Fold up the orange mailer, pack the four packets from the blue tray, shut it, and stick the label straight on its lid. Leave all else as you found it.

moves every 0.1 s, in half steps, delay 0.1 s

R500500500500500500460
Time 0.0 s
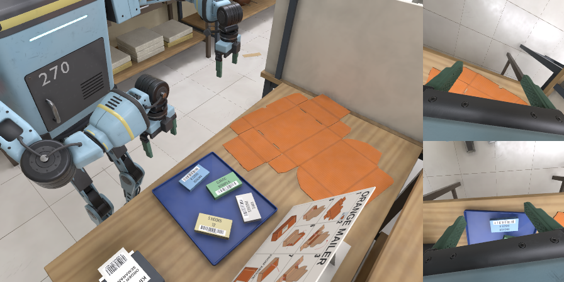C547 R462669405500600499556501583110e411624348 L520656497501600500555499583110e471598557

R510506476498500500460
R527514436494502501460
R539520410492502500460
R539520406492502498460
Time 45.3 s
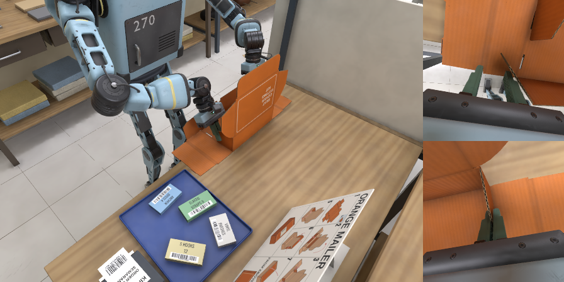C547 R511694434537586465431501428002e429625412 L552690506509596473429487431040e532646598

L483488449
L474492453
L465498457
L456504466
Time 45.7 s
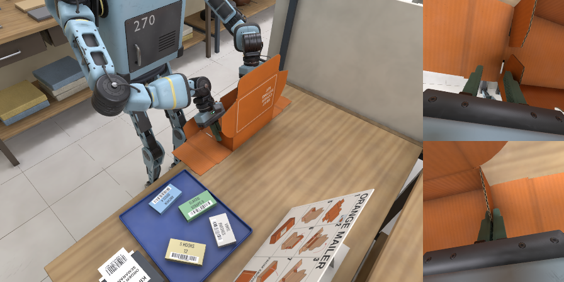C547 R511694434537586465431500428002e430625412 L548687496509596473429487431040e533650587

L450510475e477522474
L450514485e472522486
L452516495
L463516502
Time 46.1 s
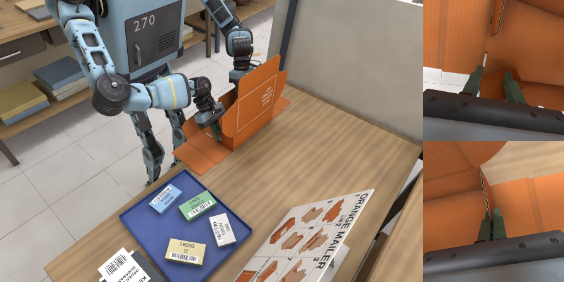C547 R511694434537586465431500428002e430625412 L537690491509596472429487431040e529654581

L472514504
L485506503
L498498502500500500500
L516476500497500493500
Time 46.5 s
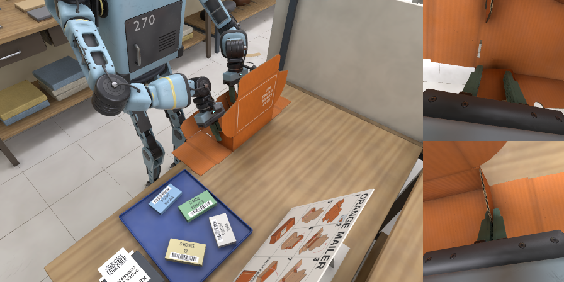C547 R511694434537586465431500428002e430625412 L532691491509596472429487431040e526656582

L531450497495498485500
L530436503494498482500
L524434510492498482500e514488509
L530440505492498480500
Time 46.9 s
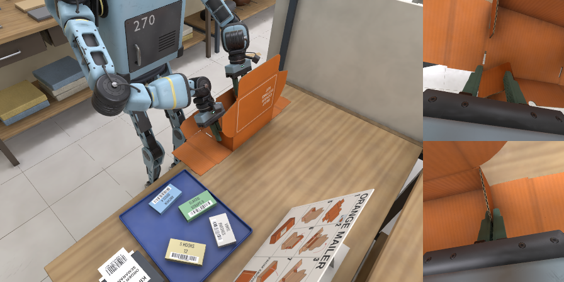C547 R511694434537586465431500428002e430625412 L538678492521592468429492430040e530653583

L539450490493496478500
L548466470493496478500
L550484460494498482500
L533494473496500489500
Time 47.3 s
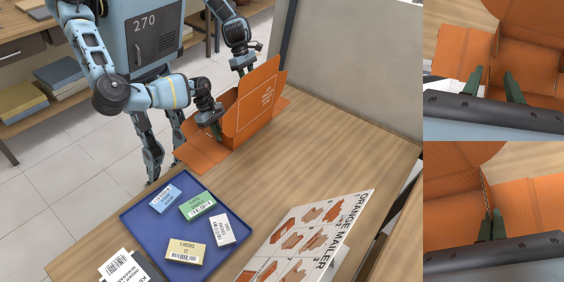C547 R511694434537586465431500428002e430625412 L546671488535587464430499429040e533651581

hold
hold
hold
L502502498
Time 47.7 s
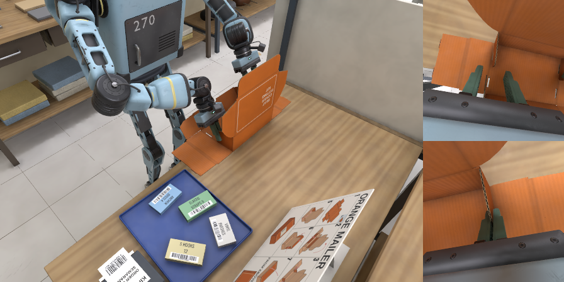C547 R511694434537586465431500428002e430625412 L549670486538585463430500429040e534651579

L502520498
L500550500e480512516
L497572503e475516521
L498576502e477514521
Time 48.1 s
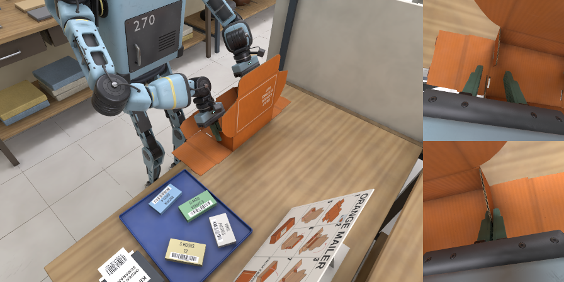C547 R511694434537586465431500428002e430625412 L549677486538585463430500429040e532652580

L505570497e481512512
L513558487
L519544480
L527526471
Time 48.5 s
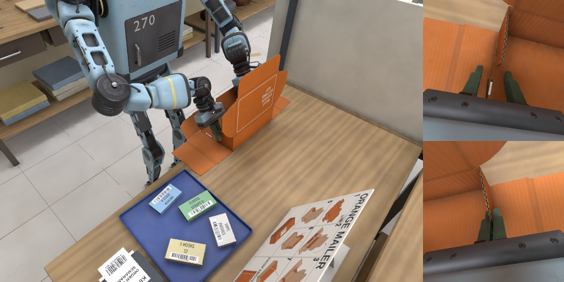C547 R511694434537586465431500428002e430625412 L551692485538585463429500429040e528654582

L529520472
L527524471
L524526477
L519526480
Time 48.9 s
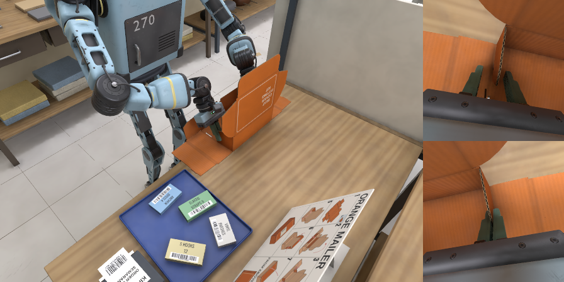C547 R511694434537586465431500428002e430625412 L557694478536586464429500429040e531654574

L513522487
hold
hold
L498512502495498497500
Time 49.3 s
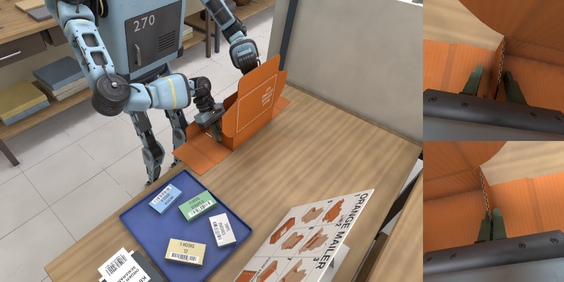C547 R511694434537586465431500428002e430625412 L559695476536586465429500429040e531654572

hold
R496512499
L500510502497500495460
hold
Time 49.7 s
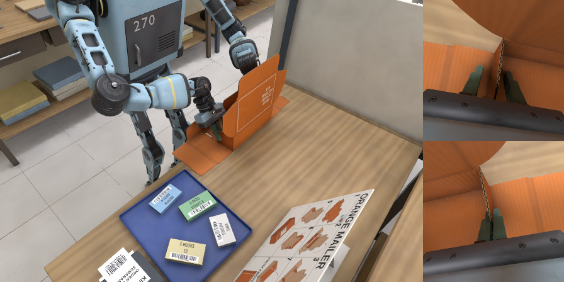C547 R511694434537586465431500427002e430625412 L559696476536586464430500429040e531654572

hold
hold
hold
hold
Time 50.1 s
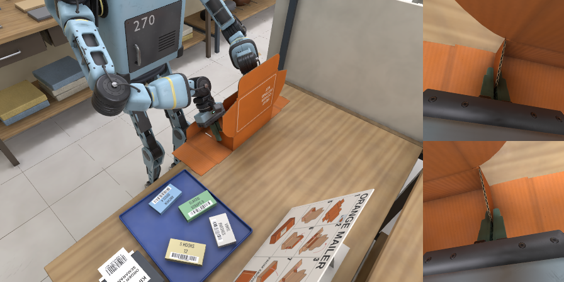C547 R511694434537586465431500427002e430625412 L560696476537586465430501428003e531654572

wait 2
R500500498500500500500
hold
L496510499
hold
R500500500
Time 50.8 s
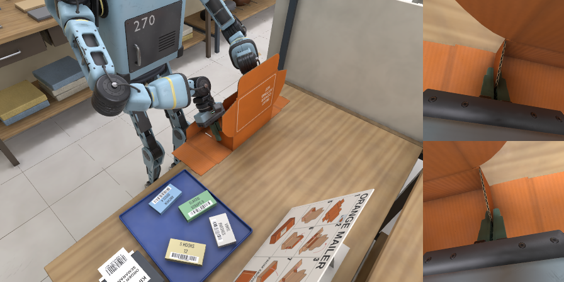C547 R511694434537586465431500427002e430625412 L560695476537586465430501428002e531654572

hold
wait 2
R500502498500500500540
R500500500502500500540 L496512499
R493488505503502503540
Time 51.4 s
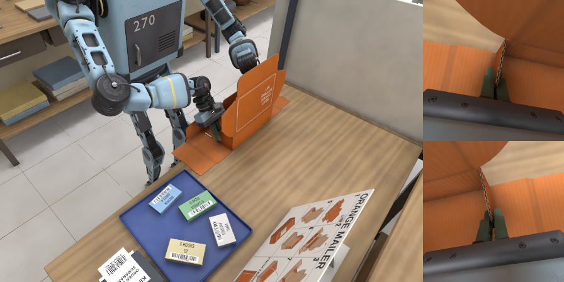C547 R511693434537586465431500427013e430625412 L559695476537586464430501429002e531654572

R485472511503502503540
R480450516502500502527
R477430521500500500500
R476422523
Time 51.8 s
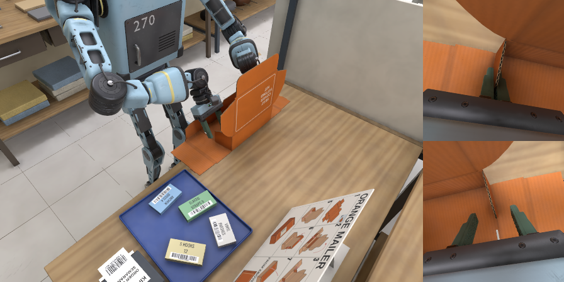C547 R508685437536587466431500428062e429622410 L559695476537586464430501429002e531654572

R470430522502500502500
R445456508509500504500
R416488491517500506500
R401504484523498507500
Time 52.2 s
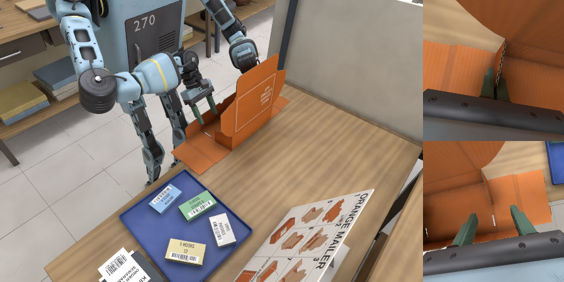C547 R497672440535589470431502428062e424616406 L559695476537586464430500429002e531654572

R399506485523498509500
R402508490523498509500
R407516495523498509500
R432542511517498508500
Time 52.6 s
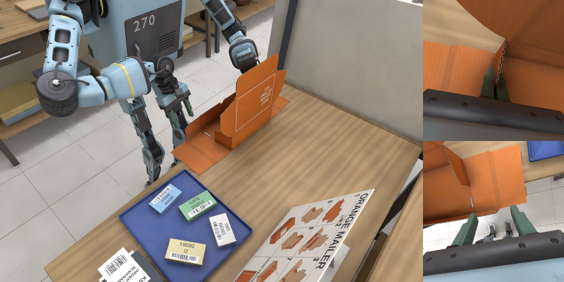C547 R475674437530594486431511428062e401614399 L559695476537586464429500429002e531654573

R466570525509500504500
R506582520
R534578504
R543550481
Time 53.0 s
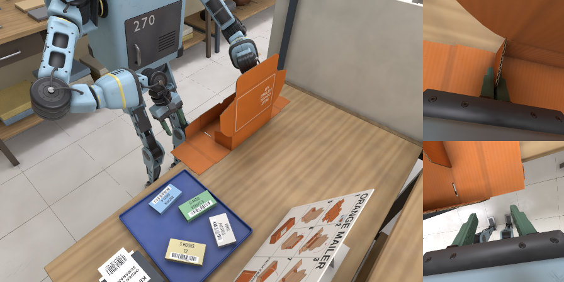C547 R471688441527596492431514429062e394619401 L559695476537586464429500429002e531654573

R542520466
R545504463
R550502468
R556502480
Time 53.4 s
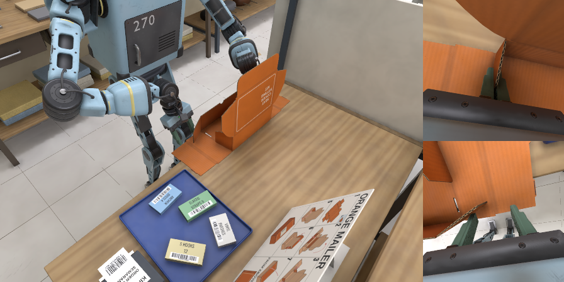C547 R480693435527596492431514429062e400621402 L560695476537586465431501428002e531654572

R557500492
R556500504e554500508
R554500516
R549500529
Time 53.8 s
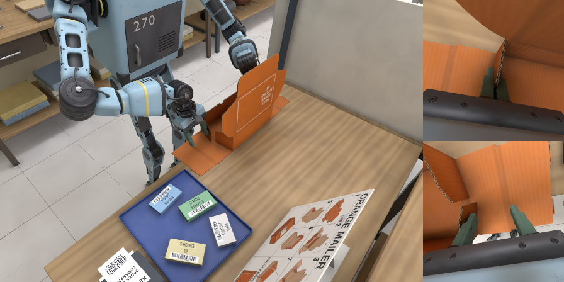C547 R493693434527596492431513429062e410621403 L560695476537586465430501428002e531654572

R544500541
R534500549
R523500552
R509500553
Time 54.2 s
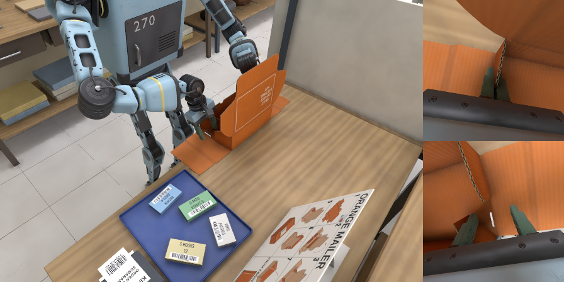C547 R501693443527596492431513429062e421623407 L559695476537586464429500429002e531654572

R499500551
R492500543
R491500531
R494502517
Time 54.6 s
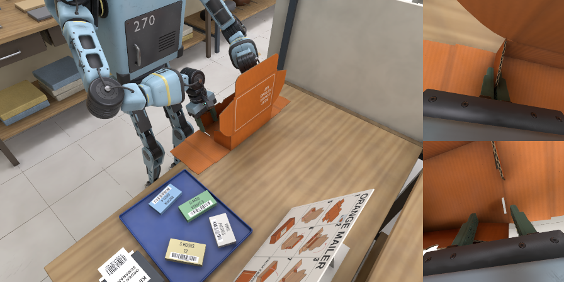C547 R500693453527596491431513429062e426626411 L559695476537586464429500429002e531654572

R500498502
R511482468497502495500
R521462435492506490500
R516440430489508487500
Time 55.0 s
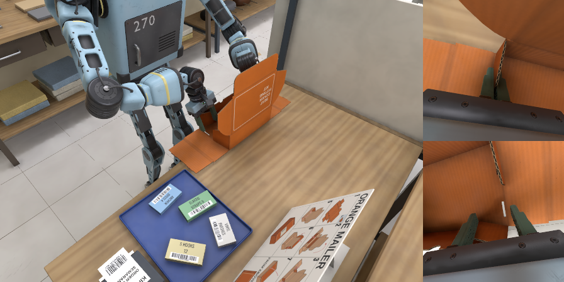C547 R501690449530595489430514430062e425626410 L559695476536586464430500429002e531654572

R499428440489508485500
R467438456491508486500
R438460468491508486500
R417480475489508487500
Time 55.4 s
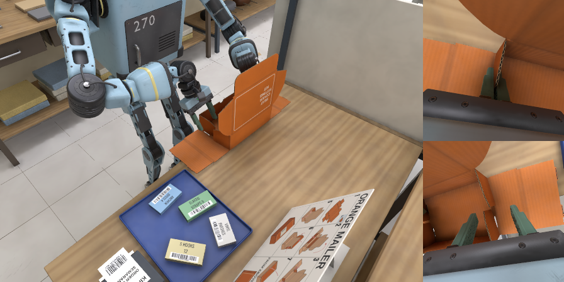C547 R498676438539590480428517433062e417619404 L559695476537586464430500429002e531654572

R410492482490508488500
R411496486490508488500
R415498487492508490500
R448498493495504495500
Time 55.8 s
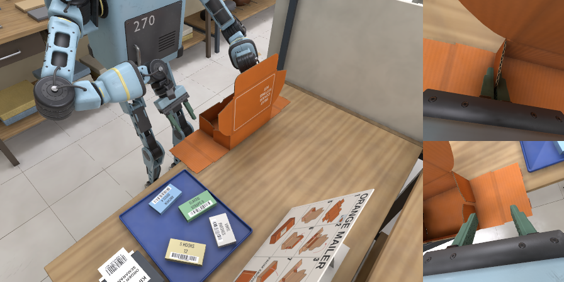C547 R478674434546584471426519436062e397618400 L559695476537586464430500429002e531654572

R484500498
hold
R502502498500500500500
hold
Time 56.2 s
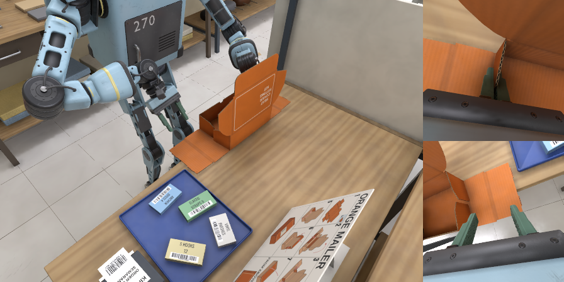C547 R473674433547583470425519436062e390617400 L559695476537586464430500429002e531654572

R502500500
R498506502
R469530501495502497500 L501514504
R438556501490504492500
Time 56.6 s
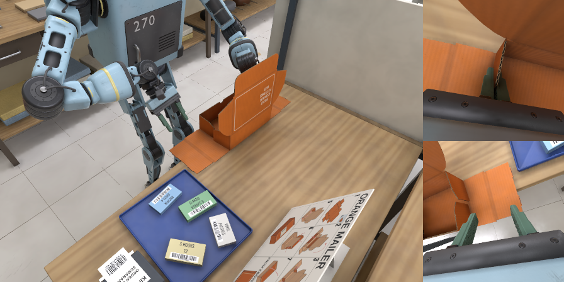C547 R472675433548582469425519436062e390618400 L559695476537586464430500429002e531654572

R425570504488504489500
R430574503488504489500e441524526
R449584497492504492500e462524522
R469594491e483528521
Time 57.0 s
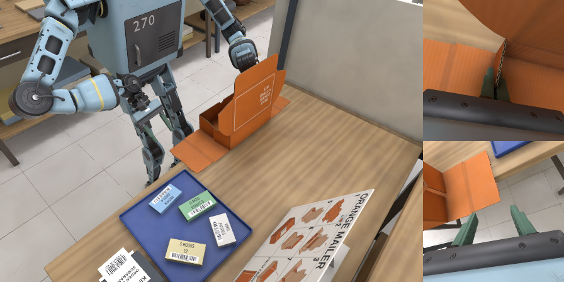C547 R457691433552575461425520437062e376623405 L559695476537586464430500429002e531654572

R489598483498500500500e500530516
R509586471e516526510
R536554451e527510498
R555512437e530490486
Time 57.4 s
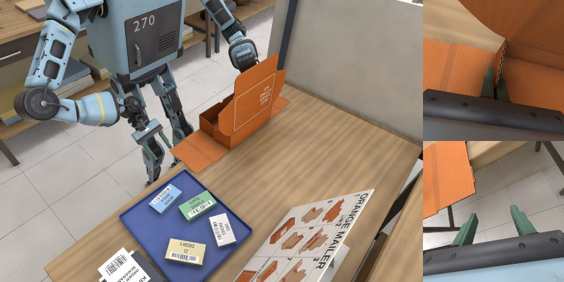C547 R458711426553574459425519437062e378630408 L559695476537586464430500429002e531654572

R543468456e516474483
R519440490500498502500e500470484
R511428507498496502500e496470483 L500514502
R516426512498496502500
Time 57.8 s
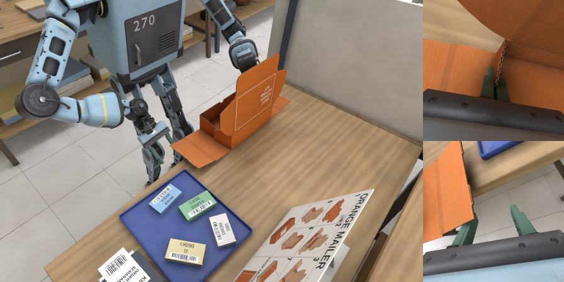C547 R464702421553574460425519436062e379625405 L559695476536586464430500428002e531654572

R521428515498496502500
R526430520498494502500
R532432523496492501500
R537438527496490501500
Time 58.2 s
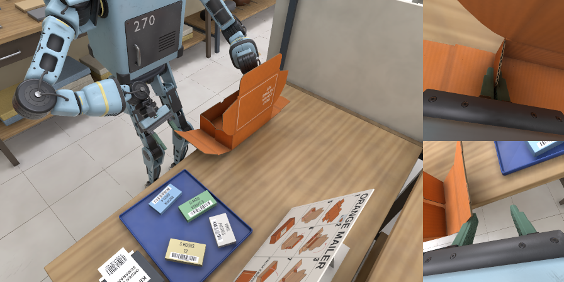C547 R469685426554574460429516432062e382620402 L560695476537586464431499428003e531654572

R544442530500490502500
R548448531504492501500
R554454533511492496500
R556464535518492494500
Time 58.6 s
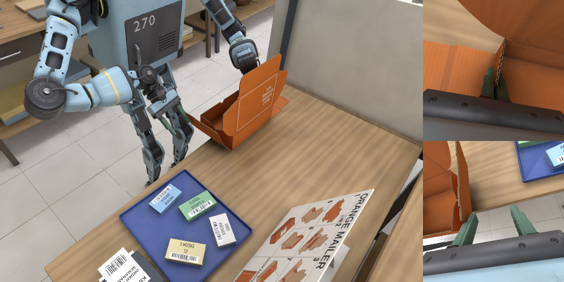C547 R477675432556575465433516428062e390619401 L560695476537586464431500428002e531654572

R557472529524492493500
R559482521530490494500e522478493
R560488516532488495500
R559494513534490495500
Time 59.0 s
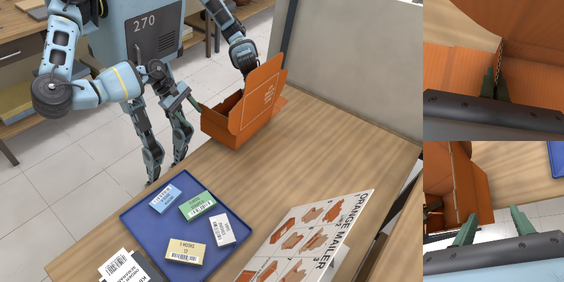C547 R489670438561578483439532427061e396616399 L560695476537586464432499427004e530654572

R562502516536488496500
R561512512534490495500
R561524510530492496500
R559540509521494499500
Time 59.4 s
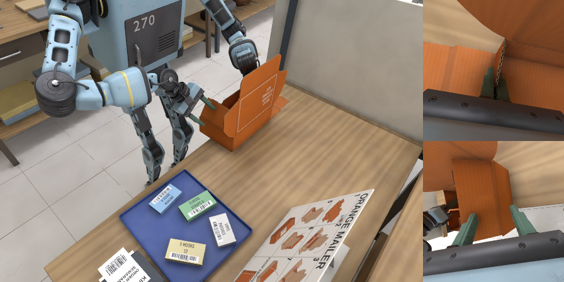C547 R501671441564577507446551433062e400614399 L559695476537586464431500428002e531654572

R549548503503498507500
R536552496484504515500
R529546488474508517500
R526540483471510518500
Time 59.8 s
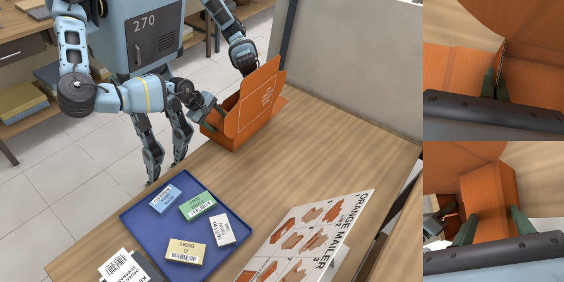C547 R511681441559581506443546432062e412617402 L559695476537586465430501428002e531654572

R525538481471510518500
R523536481471510518500
R520530482472510516500
R513524480472510516500
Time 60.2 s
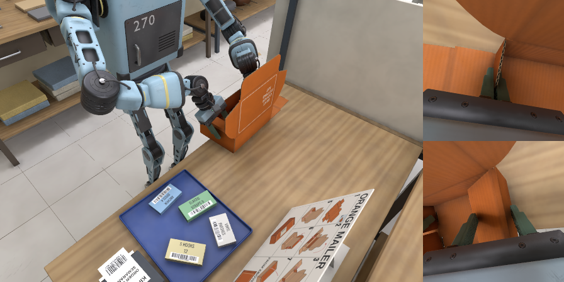C547 R516688437547587484434523429062e425618407 L560695476537586465430501428002e531654572

R497520469471510518500
R487518458474508517500
R489510469485506511500
hold
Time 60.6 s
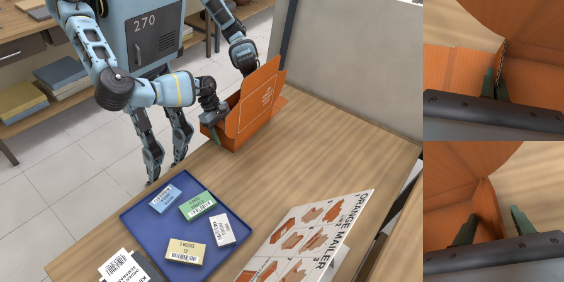C547 R515692431535587465428501430062e434619411 L559695476537586464430501428002e531654572

hold
hold
R500502498498500500460
R500502498500500500460
R500502500500500500460
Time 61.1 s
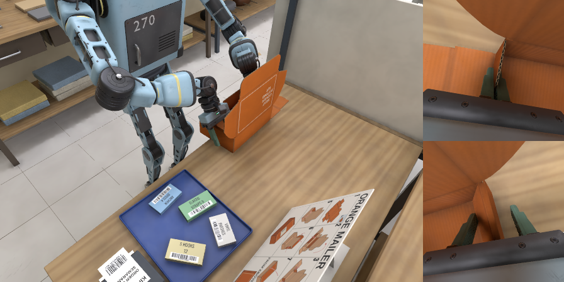C547 R515691430534587464428500431057e434619412 L559695476537586464430501429002e531654572

R500502498500500500460
R500502500500500502472
hold
hold
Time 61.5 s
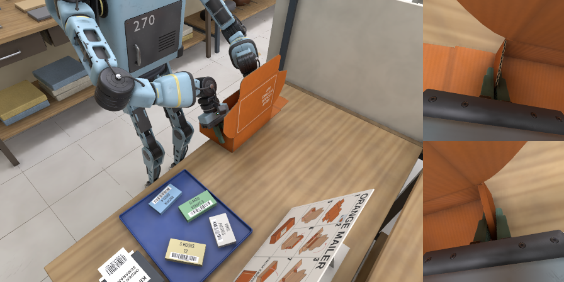C547 R515692430535587464428500431010e434619411 L559695476537586464430500429002e531654572

R504502501
hold
hold
L502502500500500500500
hold
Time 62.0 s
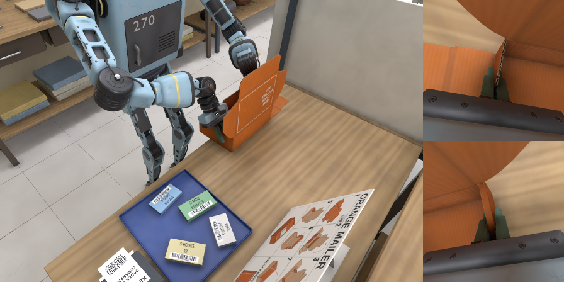C547 R515692430535587465429500429009e434618411 L559695476536586464430500429002e531654572

hold
hold
hold
L500500500500500500500
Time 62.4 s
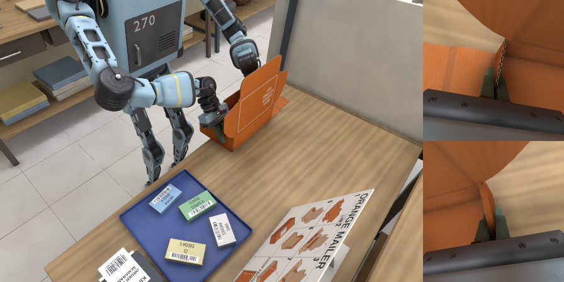C547 R515692430535587465429500429009e434619411 L560695476536586465430500429002e531654572

hold
hold
hold
R500506500500504500508 L498500502500500500540
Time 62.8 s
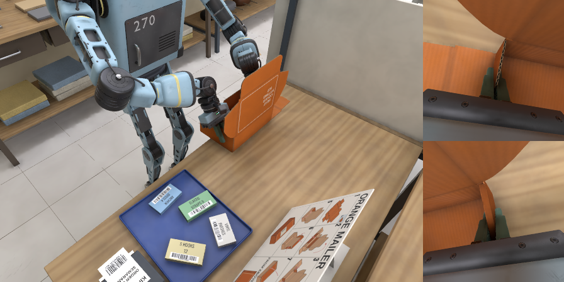C547 R515692430535587465429500430009e434618411 L560695476536586465430500429002e531654572

R500510500 L495498503498500500540
R500516500 L490486508494500499540
R500522500 L484470515492498498537
R498528500502502502500 L479446520493498503500
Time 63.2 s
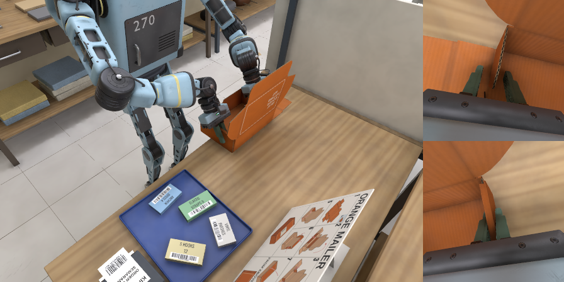C547 R515693430535586464428500430009e434619412 L558693477536585463430499429047e531653573

R498532502 L478428526493498505500
R498536502 L483426541492496506500
R500538500 L489440557492496506500e506484557
R500536500 L500464572492496506500e500478580
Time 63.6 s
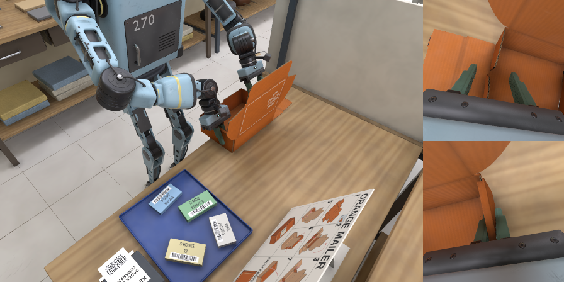C547 R515694430533588466428500431010e435620413 L553678485535584458432492427062e533651581

R500534498495500495508 L510488582494498507500e500466598
L515496587494498507500e498452608
L515498589492496506500e494438609
L515498589493496505500e494424609
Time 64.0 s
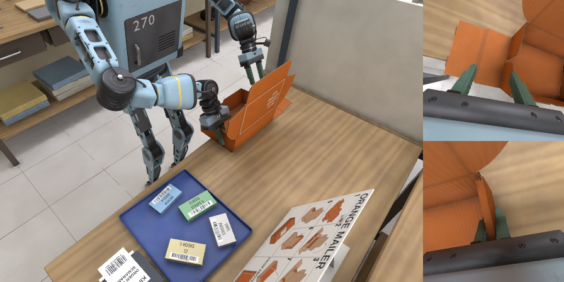C547 R515695430532589467428500431010e435620413 L555675504531583454434485427062e533643602

L514500583495498505500e495414597
L510500547e498444555
L506498512e500480516
Le502498502
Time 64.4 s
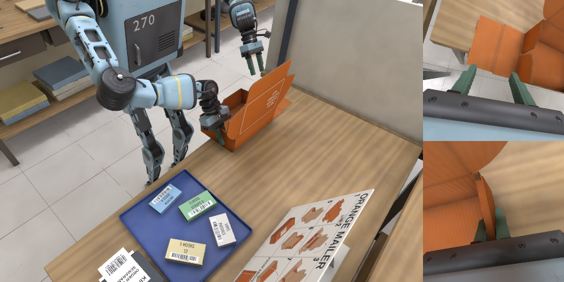C547 R515695430532589468428500431010e435620413 L556674518530582452435480427062e532628621

L503500497500500500500
L502502498
hold
R501528496491502494506 L503506503
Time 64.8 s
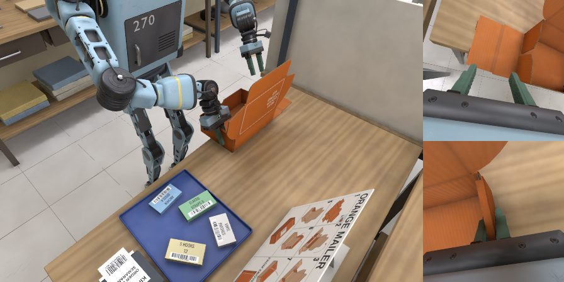C547 R515695430532589468428501431010e435620413 L556674518530582452435480427062e532627621

R501520496 L509530525495498495500
R501514496 L515558551490496490500
R501512496 L515570561489496487500e442490550
L514574556489496487500e434510538
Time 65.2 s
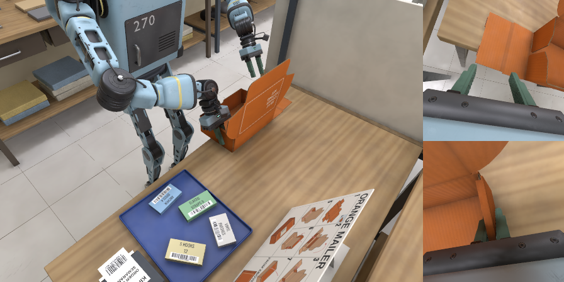C547 R515695430532589467428500431010e435620412 L558683526535578448435480426062e527625627

L515584544492496492500e443526518
L517590526e462538496
L521590507
L529584490
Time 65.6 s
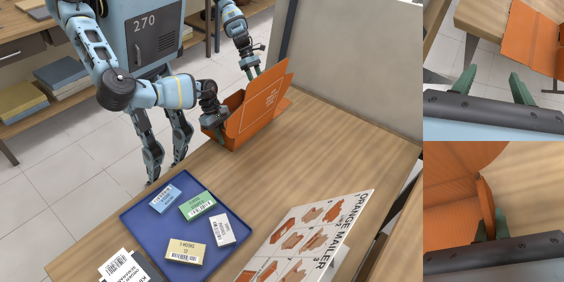C547 R515695430532588466428500431010e435620412 L562701534539574445435480426062e516629631

L547552465
L559514448
L540472460500502498500e534502475
L510442482502502498500e520480504
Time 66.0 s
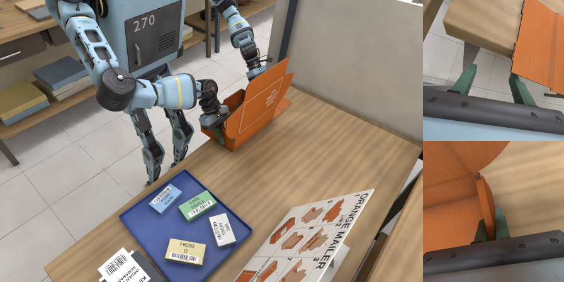C547 R515695430532588466428500431010e435620412 L572709526540574445435480426062e521637621

L492430488502504498500e517470514
L487428483503504497500
L482434478502506498500
L482434471500508498500
